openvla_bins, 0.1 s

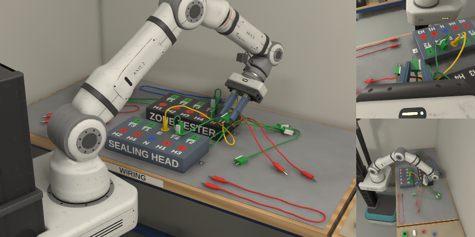R 145 -11 1618, -54 82 -19, -72 -33 61, 24. Base. Camera 805, 2 -90 -43

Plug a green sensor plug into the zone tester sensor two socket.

123 117 136 139 128 122 0 128 128 128
